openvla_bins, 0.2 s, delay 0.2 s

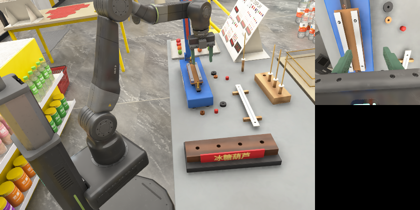R 206 -207 1099, 15 78 60, 99 -13 -8, 67. Base. Camera 664, -15 -79 -60

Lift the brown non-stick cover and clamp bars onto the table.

125 144 135 128 128 128 155 128 128 128
